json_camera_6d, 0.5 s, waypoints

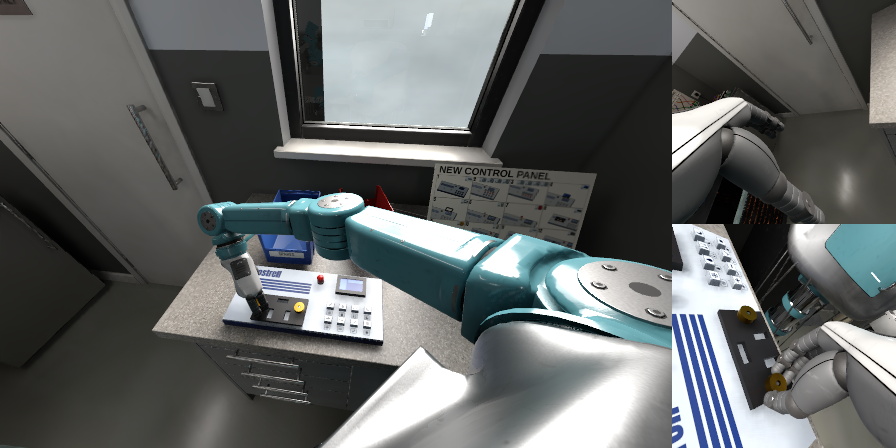R -190 190 559, 0 75 66, 45 59 -67, 18, tips 15 31 125, 24 65 125, 7 63 126. L -485 142 164, 0 75 66, 60 53 -60, 96, tips 15 12 123, 21 -106 124, 4 -106 125. Base. Head -37 41. Camera 566, 0 -75 -66
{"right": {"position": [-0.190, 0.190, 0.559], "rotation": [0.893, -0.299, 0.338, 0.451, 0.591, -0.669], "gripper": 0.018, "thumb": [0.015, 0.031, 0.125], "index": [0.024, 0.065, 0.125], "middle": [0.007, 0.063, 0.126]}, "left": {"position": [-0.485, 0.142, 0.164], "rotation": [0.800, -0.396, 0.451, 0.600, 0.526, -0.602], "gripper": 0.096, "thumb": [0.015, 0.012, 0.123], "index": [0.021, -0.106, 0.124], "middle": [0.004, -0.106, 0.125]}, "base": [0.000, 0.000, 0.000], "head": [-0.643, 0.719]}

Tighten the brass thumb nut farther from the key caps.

{"right": {"position": [-0.189, 0.190, 0.560], "rotation": [0.783, 0.413, -0.465, -0.622, 0.518, -0.587], "gripper": 0.002, "thumb": [0.016, 0.043, 0.121], "index": [0.023, 0.059, 0.124], "middle": [0.006, 0.056, 0.123]}, "left": {"position": [-0.485, 0.142, 0.164], "rotation": [0.800, -0.395, 0.452, 0.600, 0.526, -0.602], "gripper": 0.096, "thumb": [0.015, 0.012, 0.123], "index": [0.021, -0.106, 0.124], "middle": [0.004, -0.106, 0.125]}, "base": [0.000, 0.000, 0.000], "head": [-0.635, 0.717]}
